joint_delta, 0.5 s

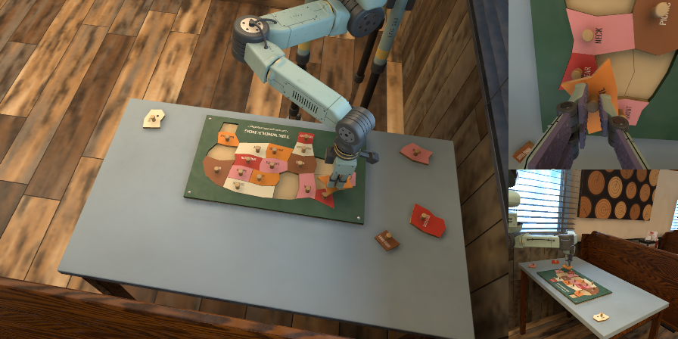R joints 58 97 -90 115 -84 86 -36, 673 0 85, 1 0 -100, -100 -5 -1, 12. Torso joints 607. Base. Camera 1260 -143 1069, -51 -8 -86, -16 99 0

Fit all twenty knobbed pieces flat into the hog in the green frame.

R608516500640512481812495 B500500500
